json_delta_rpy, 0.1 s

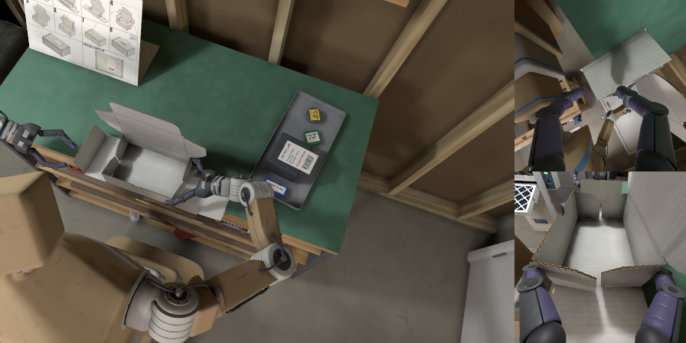R 398 -97 46, 0 88 -47, 100 -1 0, 126, tips 0 -85 139, 0 82 140. L 343 243 75, 8 -84 -54, 88 -20 44, 50, tips 0 33 146, 0 -33 146. Base. Camera 39 -371 1230, 37 3 -93, 32 -94 9

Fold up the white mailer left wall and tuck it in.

{"left": {"position": {"x": -12.0, "y": -2.8, "z": -12.1}, "rotation": {"roll": 0.0, "pitch": 7.2, "yaw": 3.3}}}
